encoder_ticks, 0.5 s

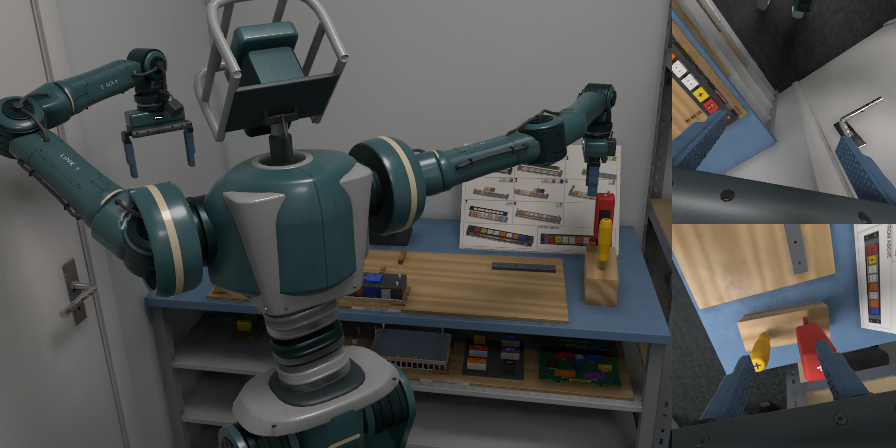R joints 65 111 -70 45 -82 94 -109, 82 -804 261, 0 0 -100, 71 -70 0, 62. L joints 128 30 -98 96 -56 98 -114, 404 104 417, 0 0 -100, 0 100 0, 110. Torso joints 487. Base. Camera -1005 458 836, 82 -44 -38, -49 -87 -6
2793,3307,1254,2558,1113,3115,803,62,3505,2391,939,3143,1410,3167,756,110,487,0,0,2048

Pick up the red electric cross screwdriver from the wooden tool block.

2794,3315,1254,2573,1113,3115,811,62,3505,2397,939,3146,1409,3166,754,110,487,0,-40,2048
